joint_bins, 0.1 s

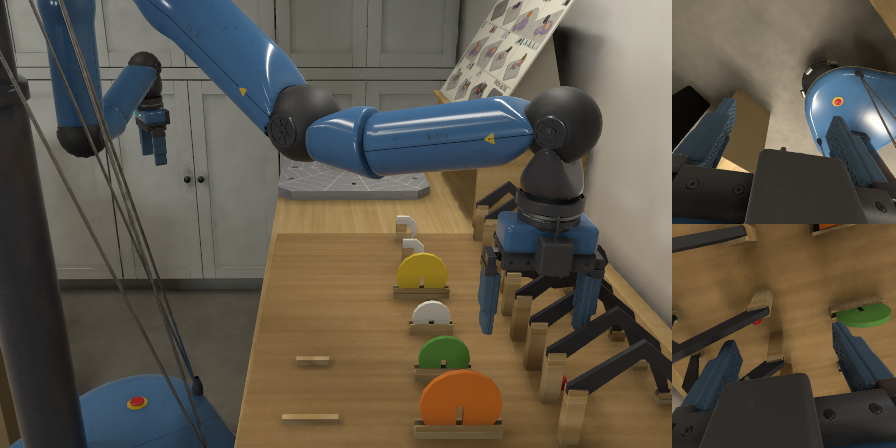R joints 67 48 57 0 -104 58, 317 -776 93, 0 0 -100, -82 57 0, 94. L joints 47 -10 123 0 -112 -47, 270 420 -7, 0 1 -100, 0 -100 -1, 94. Torso joints 627. Base. Camera -214 -1185 470, 50 77 -38, 84 -54 1

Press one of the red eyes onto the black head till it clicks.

128 128 127 128 129 128 254 128 128 128 128 128 128 255 128 128 128 128
